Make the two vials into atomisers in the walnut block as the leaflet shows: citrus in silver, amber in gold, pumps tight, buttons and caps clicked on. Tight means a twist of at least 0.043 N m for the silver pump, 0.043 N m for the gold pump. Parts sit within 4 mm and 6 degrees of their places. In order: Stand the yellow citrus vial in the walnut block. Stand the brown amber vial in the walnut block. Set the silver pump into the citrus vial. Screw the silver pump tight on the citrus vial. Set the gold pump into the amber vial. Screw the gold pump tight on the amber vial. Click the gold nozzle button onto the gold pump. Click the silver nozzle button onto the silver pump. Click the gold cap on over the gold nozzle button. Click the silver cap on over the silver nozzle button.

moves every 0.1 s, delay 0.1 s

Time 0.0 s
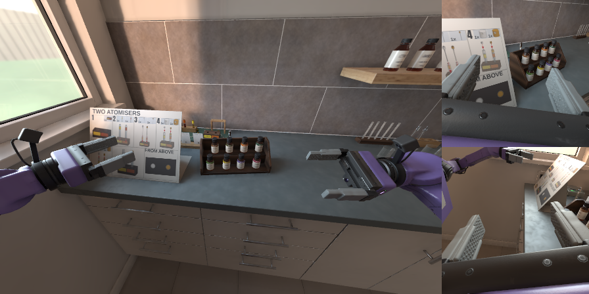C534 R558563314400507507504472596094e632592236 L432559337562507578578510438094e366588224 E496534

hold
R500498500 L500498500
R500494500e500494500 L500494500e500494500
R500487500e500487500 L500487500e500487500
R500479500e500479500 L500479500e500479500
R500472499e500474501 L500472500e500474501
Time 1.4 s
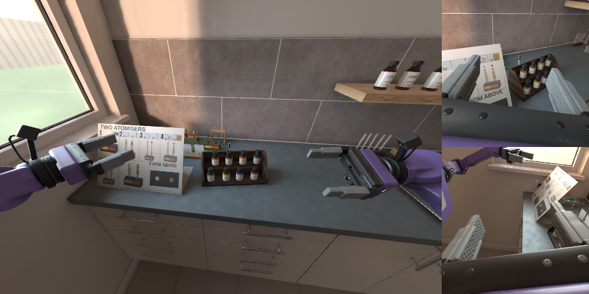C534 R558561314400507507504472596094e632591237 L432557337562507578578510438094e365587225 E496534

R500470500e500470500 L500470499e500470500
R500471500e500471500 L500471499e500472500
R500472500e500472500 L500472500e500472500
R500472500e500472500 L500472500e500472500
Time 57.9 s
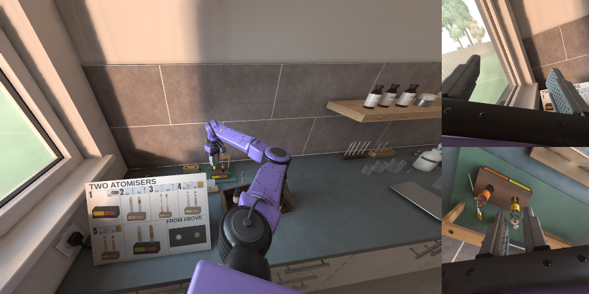C533 R492632413500600500426500433024e548581350 L418513215472478593579550536094e454576100 E425533

R517456501497503503500
R535472503494505507484
R551500505491507511500
R558523507490508512500
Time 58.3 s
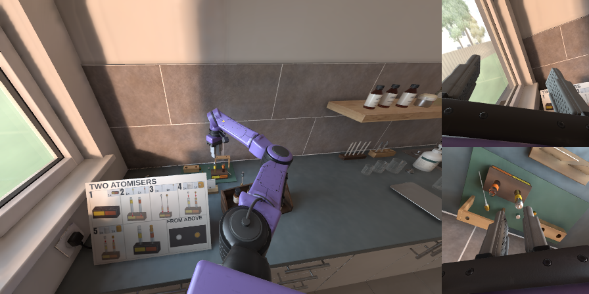C533 R499619414495600496424494436007e551580349 L418513215472477593579550536094e455576101 E425533

R553541506491507511500e521511485
R543548505493506509500e514514490
R528551502495504506500
R516552501
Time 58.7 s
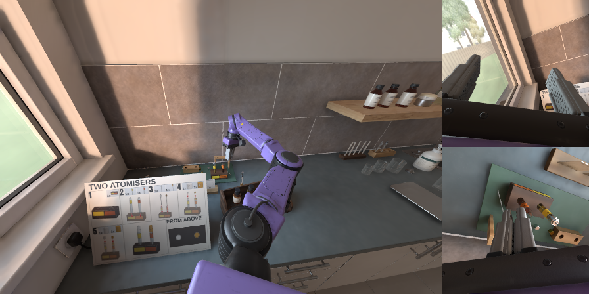C533 R515632415482598487421478443007e556584344 L418513215472478593579550536094e454576100 E425533

R507551500
R503547500
R501537500
R500526500
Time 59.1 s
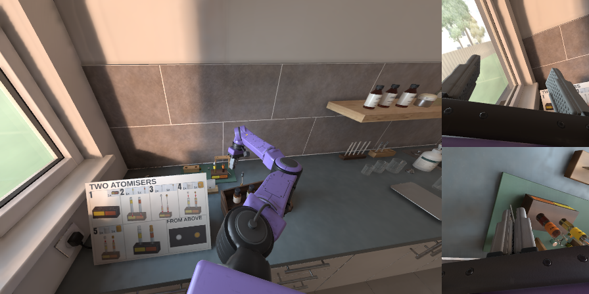C533 R518648415480597485420476445007e556590344 L418513215472478593579550536094e454576100 E425533

R500514500
hold
hold
hold
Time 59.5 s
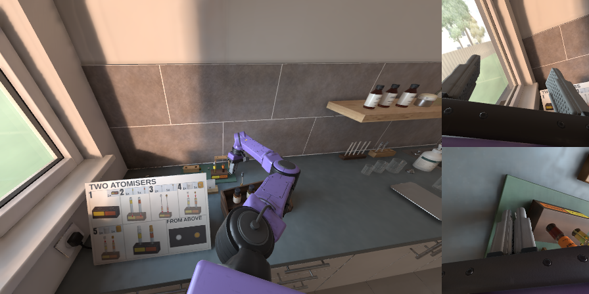C533 R518653415481597486420476445007e556591344 L418513215472478593579550536094e454576100 E425533

hold
R499506499
R498512498500501501500
R497515497
R498514498
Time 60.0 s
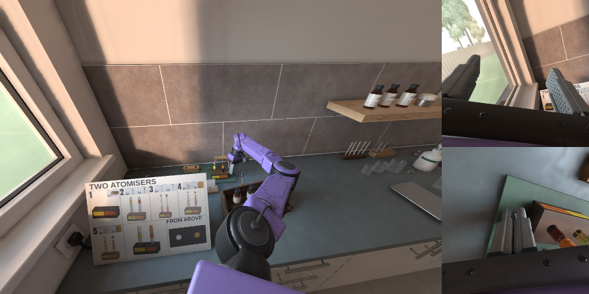C533 R518655415480597486420476445007e556593344 L418513215472478593579550536094e454576100 E425533

R498509499
hold
hold
hold
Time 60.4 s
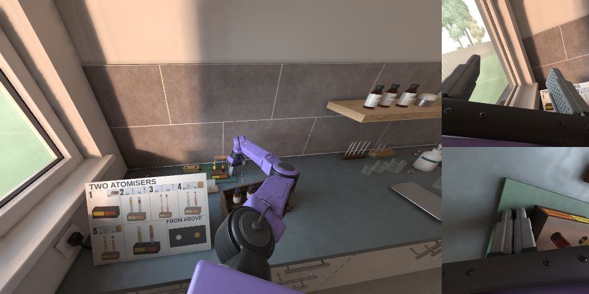C533 R517659415480597486420475445007e555594344 L418513215472478593579550536094e454576100 E425533

R500500500500500500494
hold
hold
hold
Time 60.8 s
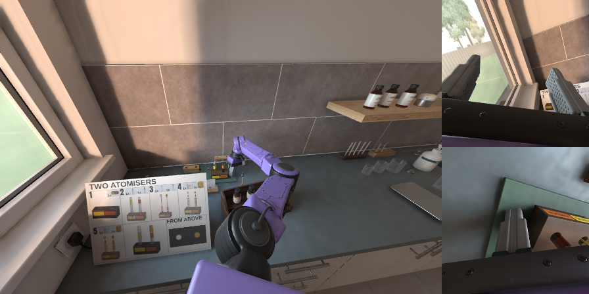C533 R517659415480597486420475445000e555594344 L418513215472478593579550536094e454576100 E425533

hold
hold
hold
R501495500
R503490500
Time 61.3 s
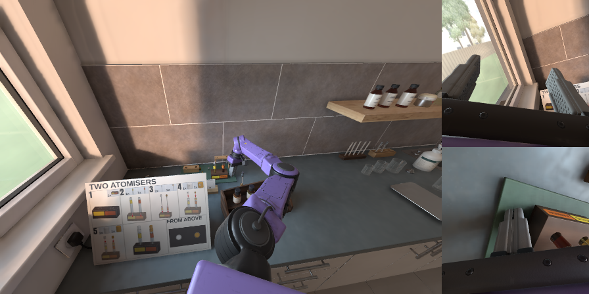C533 R517659415480597486420475445000e555594344 L418513215472478593579550536094e454576100 E425533

R508482498500498500500
R513478494500496500500
R518477490500493500500
R521480486500491500500
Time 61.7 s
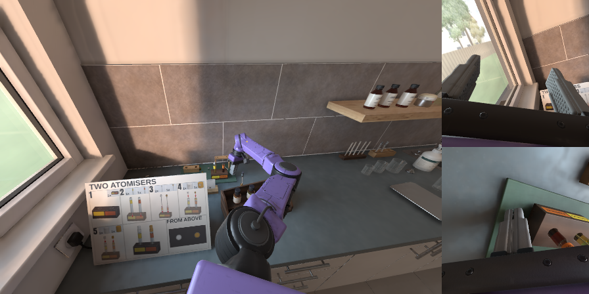C533 R520653414480597486421475443000e558591342 L418513215472478593579550536094e455576100 E425533

R520486487500492500500
R514491490500493500500
R508495495
hold
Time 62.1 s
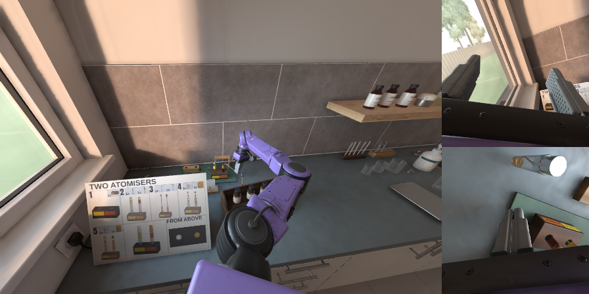C533 R525648410481597484427476436000e562589339 L418513215472478593579550536094e454576100 E425533

hold
hold
hold
R503501502502495500500
R507502506505489501500
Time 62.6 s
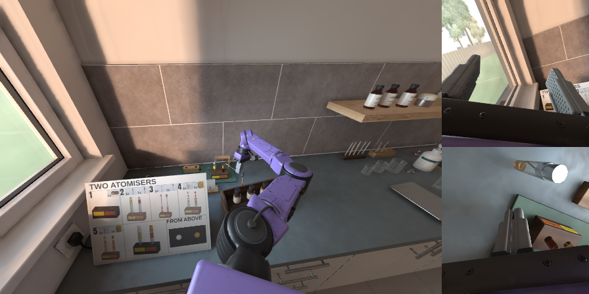C533 R526648410481597484427475436000e562589339 L418513215472478593579550536094e454576100 E425533

R516505513510477501500
R524507520515466502500
R532508526519455501500
R536509530521448500500e501496500
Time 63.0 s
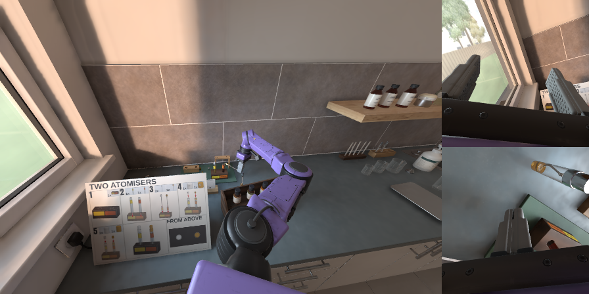C533 R531650414483598490448483416000e563589338 L418513215472478593579550536094e455576100 E425533

R538509532522444498500
R538510533522443496500
R536509531521447494500
R532508527518454493500
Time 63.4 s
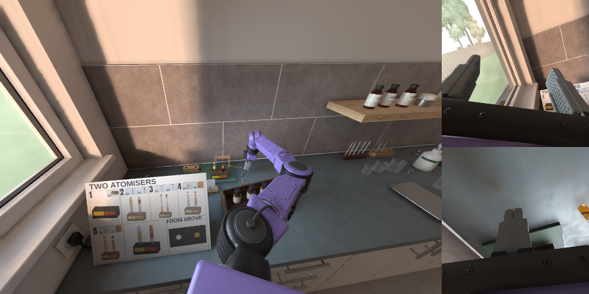C533 R542652423486599503500503400000e562588339 L418513215472478593579550536094e454576100 E425533

R525509521515464493500
R518510516511473494500
R512513511507482496500
R507514507504489498500
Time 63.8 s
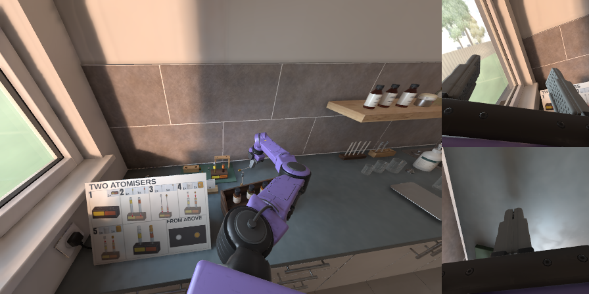C533 R552656431489598516548519414000e561590340 L418513215472478593579550536094e454576100 E425533

R503514503502495499500
R501512501
R500508500
hold
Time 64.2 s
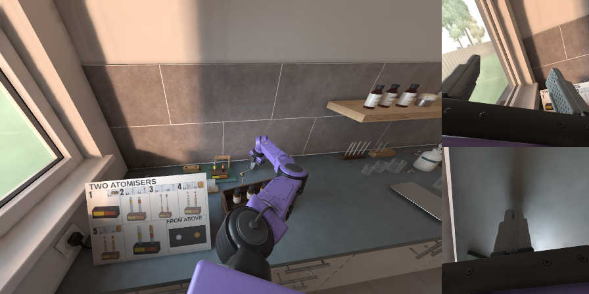C533 R553660432490598517554520418000e560592340 L418513215472478593579550536094e454576100 E425533

hold
hold
R500500500500500500511
hold
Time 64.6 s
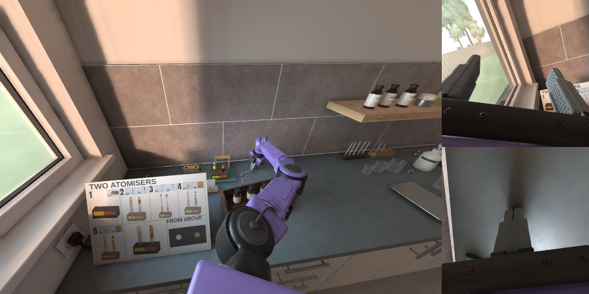C533 R553661432490598517554520418002e560592340 L418513215472478593579550536094e454576100 E425533

hold
hold
R500498500
R499491500
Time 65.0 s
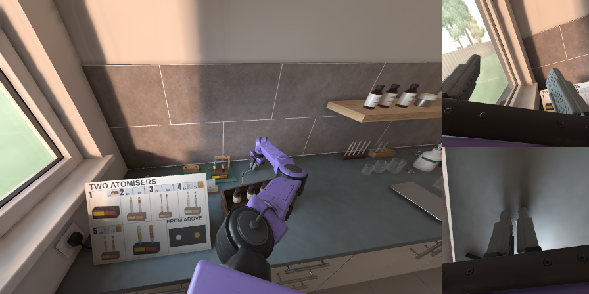C533 R553661432490598517554520418012e560592340 L418513215472478593579550536094e454576100 E425533

R497482498501500497514
R486476490503501488500
R473473481506502477500
R460474473508503467500
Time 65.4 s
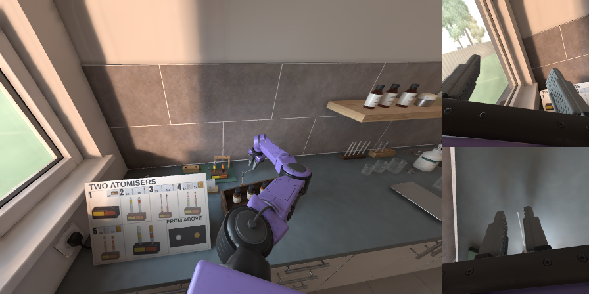C533 R550655430500598520555517418026e564588337 L418513215472478593579550536094e454576100 E425533

R454476469510504463500
R457491471509504466500
R465507477507503472500
R479519486504502483500
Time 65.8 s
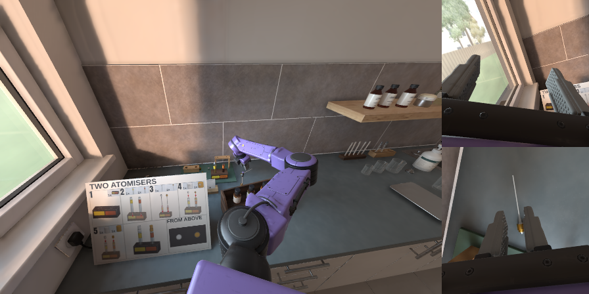C533 R536650421537588529555504417026e562577340 L418513215472478593579550536094e455576101 E425533

R490521494
R498515498500501497500
hold
hold
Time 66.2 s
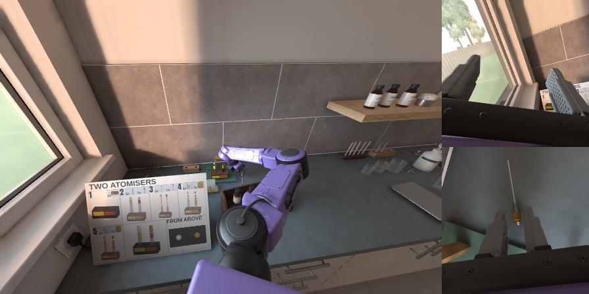C533 R534655419545585529554500416026e558578343 L418513215472478593579550536094e454576100 E425533

hold
hold
hold
R502506502500499500500
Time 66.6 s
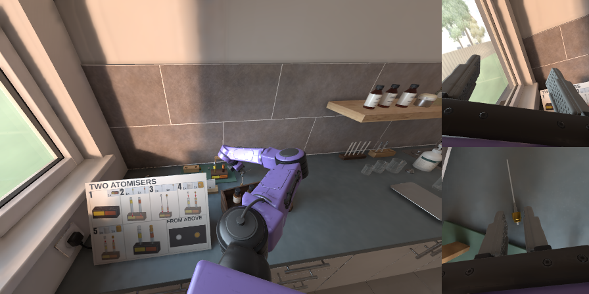C533 R534655419545585529554500416026e558578343 L418513215472478593579550536094e454576100 E425533

R504511503
R505514504500499501500
R505512503
R504507502
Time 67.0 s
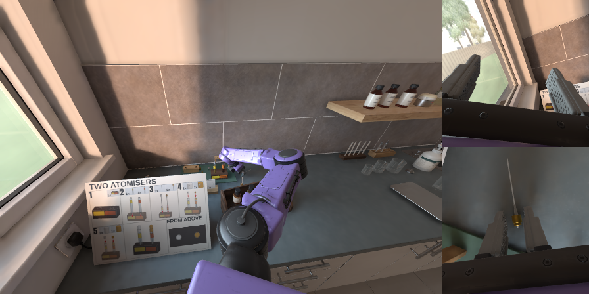C533 R535659420544585529555500417026e558579343 L418513215472478593579550536094e454576100 E425533

R502503501
hold
hold
R500500500500500500483
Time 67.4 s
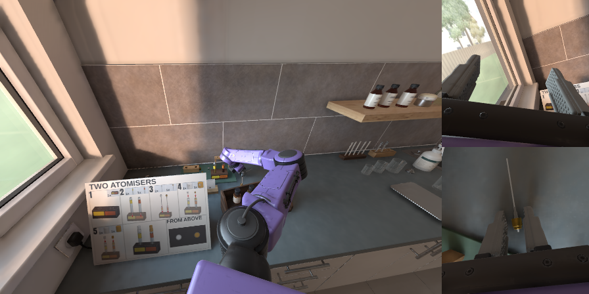C533 R535660421544585530555501417026e558579343 L418513215472478593579550536094e454576100 E425533

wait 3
R500500500500500500494
hold
hold
R500492500
R500483499499500501500
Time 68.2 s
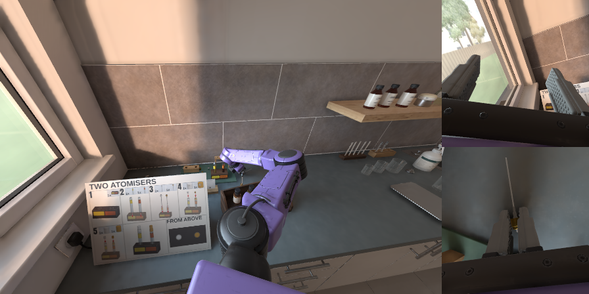C533 R535660421544585529555501417013e558579343 L418513215472478593579550536094e454576100 E425533

R499469497498501507500e512491489
R497460495497502515500e520492481
R495457491495504526500
R494460489493505533500
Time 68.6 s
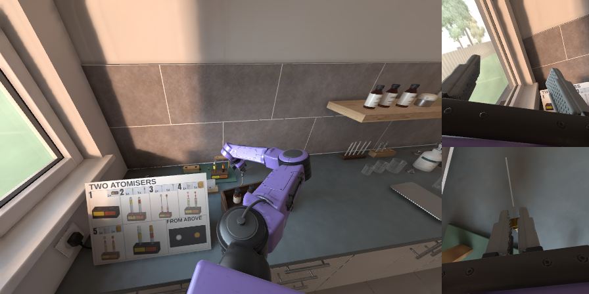C533 R535650420536589527554504416013e564577338 L418513215472478593579550536094e455576100 E425533

R493463487491506538500
R492464487489506540500
R491464486487507540500
R491463486486507540500
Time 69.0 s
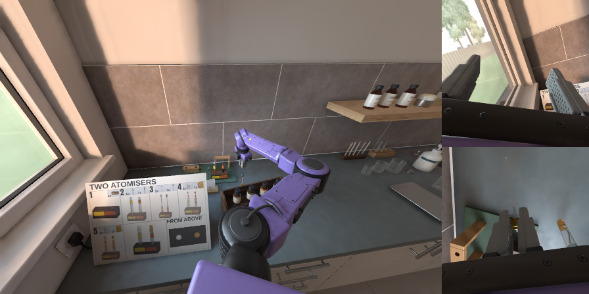C533 R532638416498599517544516412013e570582330 L418513215472478593579550536094e454576100 E425533

R492461486484507539500
R492460486483506539500
R493458486482505538500
R493458486481505537500
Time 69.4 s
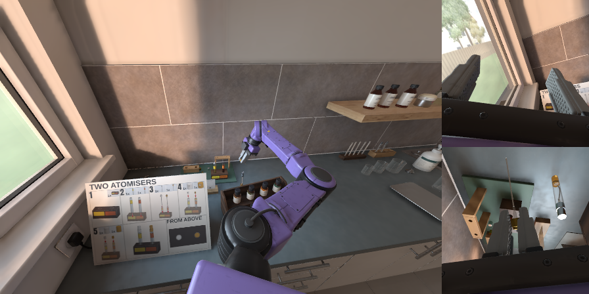C533 R530627411461592504531517406013e571586328 L418513215472478593579550536094e454576100 E425533

R494458486480504535500
R495460487480503533500
R496467489483501527500
R497476493488501520500
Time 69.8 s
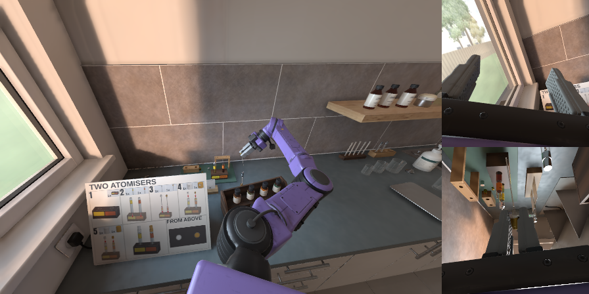C533 R528612406425565488520505402013e570588330 L418513215472478593579550536094e454576100 E425533

R498487496493500511500
R499494498
hold
hold
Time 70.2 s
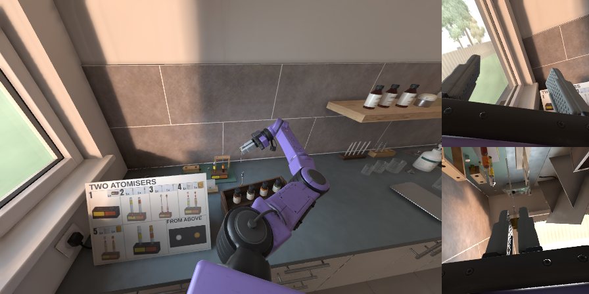C533 R528607405417553484519500402013e569589331 L418513215472478593579550536094e454576100 E425533

hold
R492501503
R483503507
R471505512
R462506515
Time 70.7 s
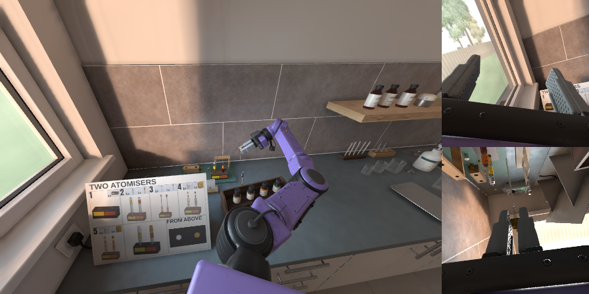C533 R524607406417553483519500402013e567590333 L418513215472478593579550536094e454576100 E425533

R458507517e484506517
R457507517e483505517
R462507515
R470507513500501501500
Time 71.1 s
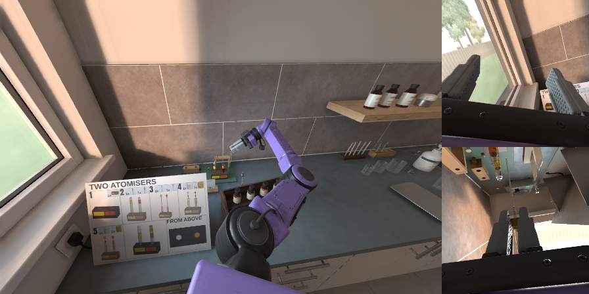C533 R511610412417553483520500402013e562592338 L418513215472478593579550536094e454576100 E425533

R481510508
R491513504
R497522501500500500500
R500532500
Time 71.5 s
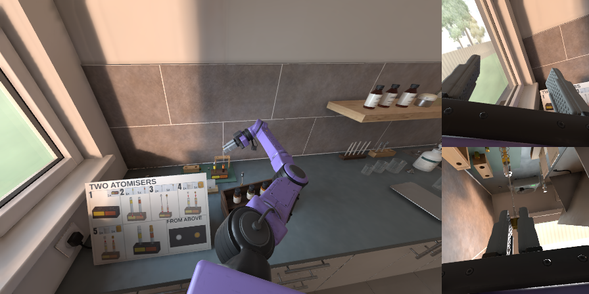C533 R505613414416552484519500402013e560594340 L418513215472478593579550536094e455576100 E425533

R500542500
R500546500
R500540500
R501530500
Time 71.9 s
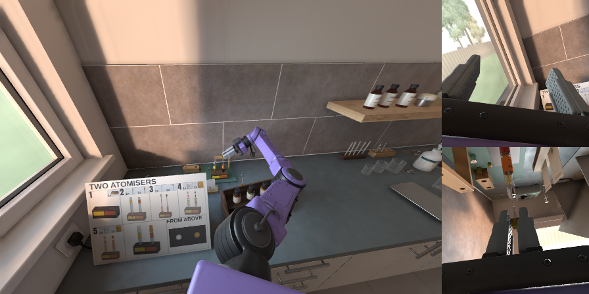C533 R505626414417552483519500402013e558598340 L418513215472478593579550536094e454576100 E425533

R501516499
hold
hold
R500500500
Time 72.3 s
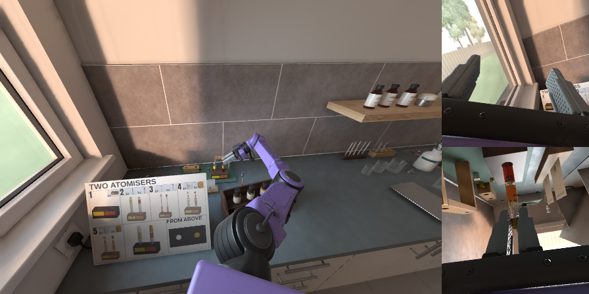C533 R505632414417553483519500402013e558600340 L418513215472478593579550536094e454576100 E425533

hold
hold
R500501500
R500501500
R500503500
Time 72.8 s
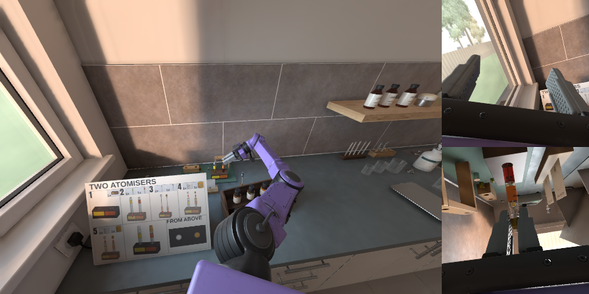C533 R505632414417553483519500402013e558600340 L418513215472478593579550536094e454576100 E425533

R500504500
R500506500
R500507500
R500507500
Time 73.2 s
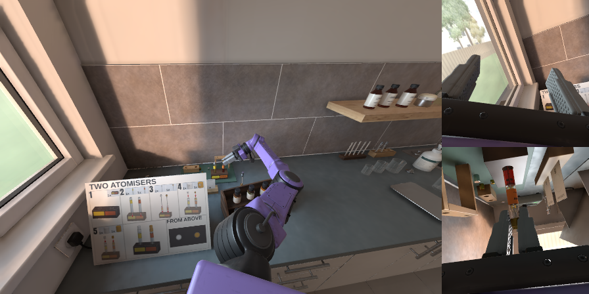C533 R505634414417553483519500402013e558600340 L418513215472478593579550536094e454576100 E425533

R500506500
hold
hold
hold
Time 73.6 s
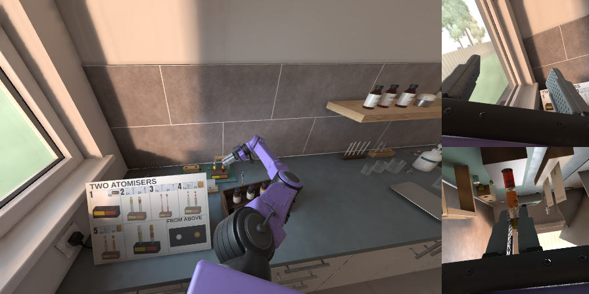C533 R505634415416552483519500402013e557601341 L418513215472477593579550536094e454576101 E425533

R500502502
R500496501
R500495500
R501496500
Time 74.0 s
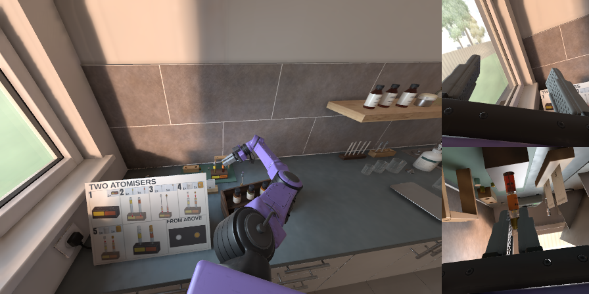C533 R505634414417553483519500402014e558600340 L418513215472478593579550536094e454576100 E425533

R501499500
R501503500
R500505500
R500505500
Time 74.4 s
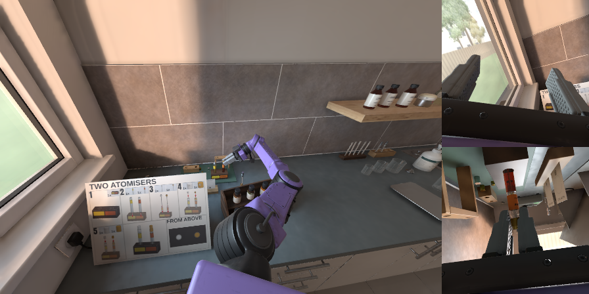C533 R505634414417553483519500402014e558600340 L418513215472478593579550536094e454576100 E425533

R500503500
R500502500
hold
hold
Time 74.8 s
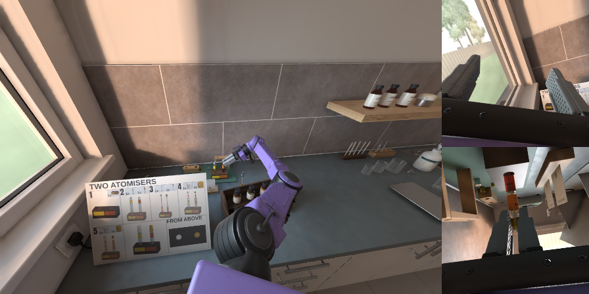C533 R505635415416552484519500402014e557601340 L418513215472478593579550536094e454576100 E425533

hold
hold
hold
R500501500
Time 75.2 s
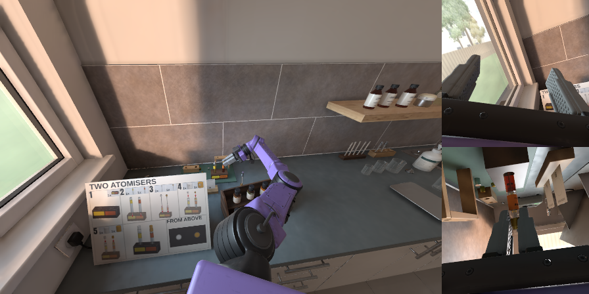C533 R505635415416552484519500402014e557601340 L418513215472478593579550536094e454576100 E425533

R500500500500500500511
hold
hold
hold
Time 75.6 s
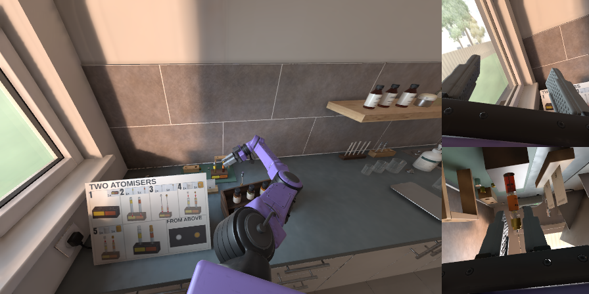C533 R505635414416552484519500402025e558601340 L418513215472478593579550536094e454576100 E425533

R500498499
R500491499
R500482499501499500500
R499468500509494499500
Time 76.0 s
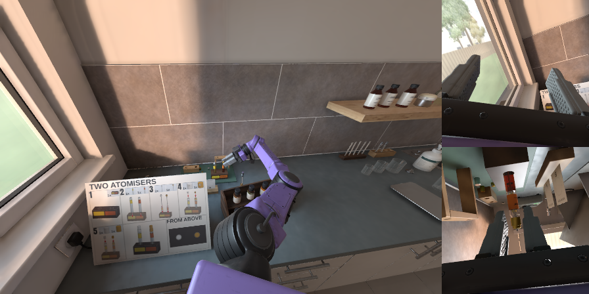C533 R505634414416552484519500402025e558600340 L418513215472478593579550536094e454576100 E425533

R499459500520487499500
R499465499534477498500
R499480499544469497500
R499495499550462496500
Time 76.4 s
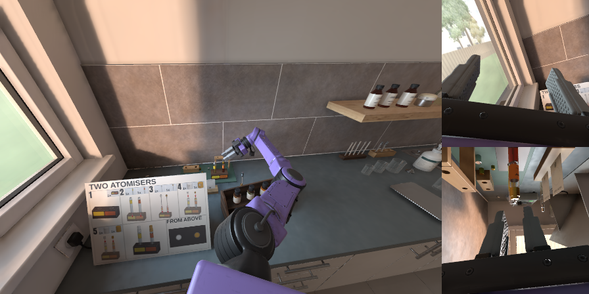C533 R505622414420558484535523409025e560595340 L418513215472478593579550536094e454576100 E425533

R499503500551458496500e503486500
R499506501550455495500
R499506500548453495500
R499505500546451494500
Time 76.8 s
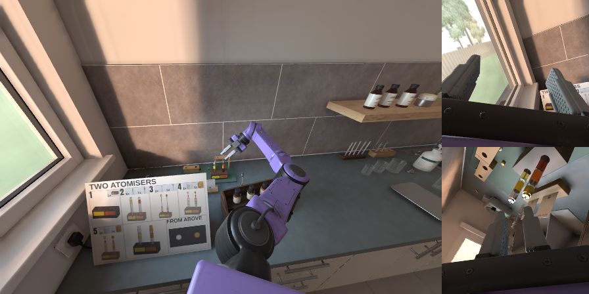C533 R505623414430570485566557451025e560592340 L418513215472478593579550536094e454576100 E425533

R500505499544449494500
R500505500542447494500
R500505500539446493500
R500505500537445493500
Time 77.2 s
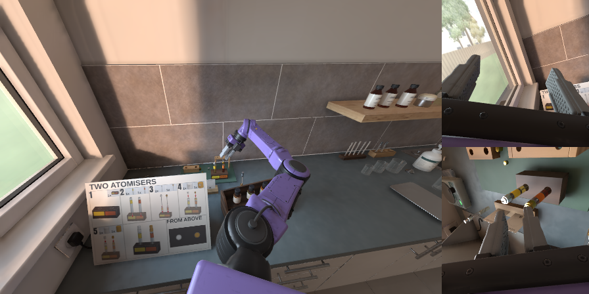C533 R505625414445583488575555535025e560587341 L418513215472478593579550536094e454576100 E425533

R500504500534443492500
R500505500532441492500
R500504500529440491500e496483505
R500505500527439490500e495481504
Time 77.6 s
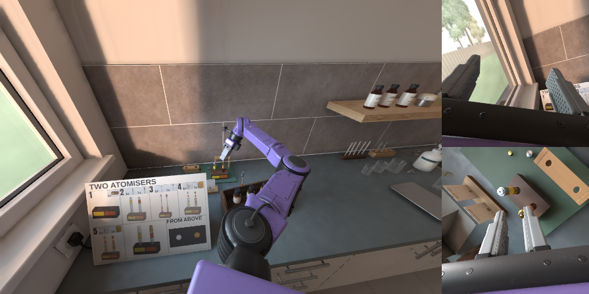C533 R504626414460591491536524590025e559583342 L418513215472478593579550536094e454576100 E425533

R500504500524438490500
R500504500521437489500
R500503500518436489500
R501504500515436488500
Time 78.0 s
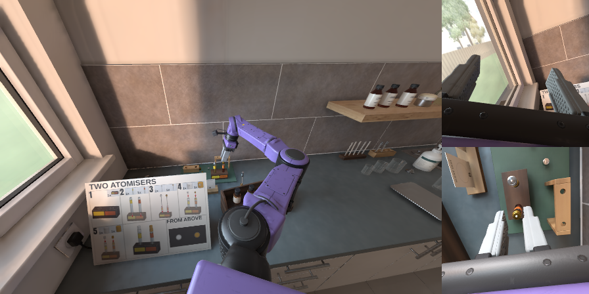C533 R504627414474596494477500597025e558578343 L418513215472478593579550536094e454576100 E425533

R501503500513437488500
R500503499509442488500
R500502500507449490500
R500502500504462492500
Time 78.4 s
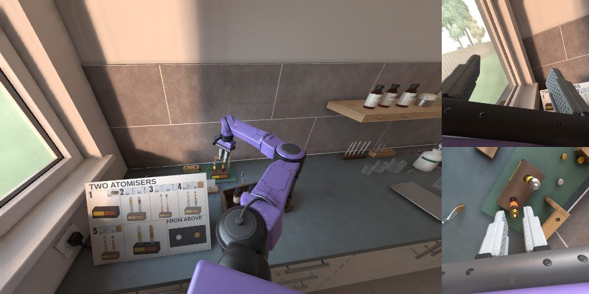C533 R505629414493600498414495551025e555573345 L418513215472478593579550536094e454576100 E425533

R500501500502474494500
R500501500501486496500
R500500500
hold
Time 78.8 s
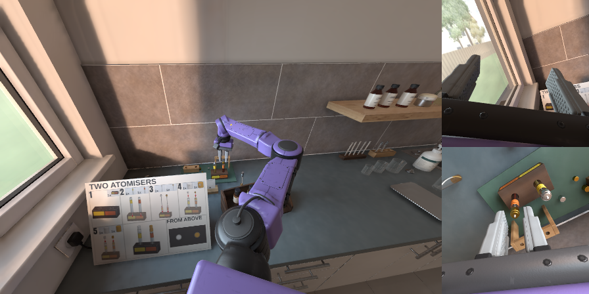C533 R505629414500600500403500523025e553572346 L418513215472478593579550536094e454576100 E425533

hold
R501504500500500501500
R501508500
R501512500
